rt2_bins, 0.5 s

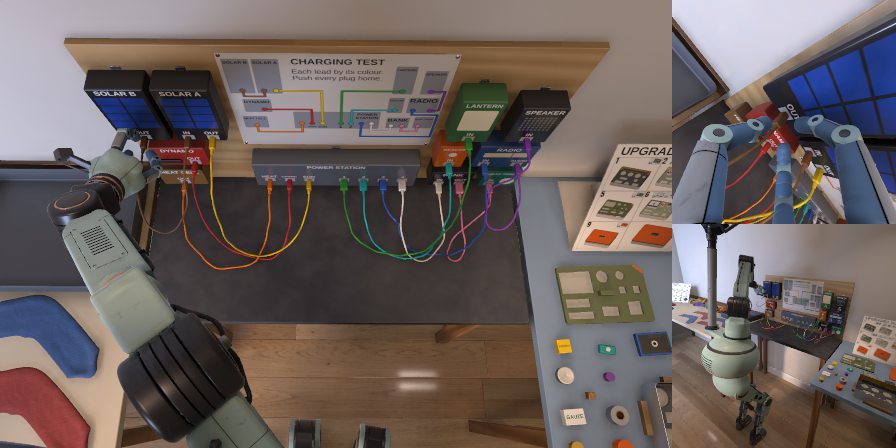R 603 455 1062, 81 8 -58, 37 -84 40, 30, tips 0 -24 146, 19 11 146, -20 12 146. Base. Camera 178 31 1877, 35 2 -94, 9 -100 1

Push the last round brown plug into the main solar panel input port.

0 71 89 125 128 129 128 150 128 122 128 134 131 128 123 131 128 128 128 128
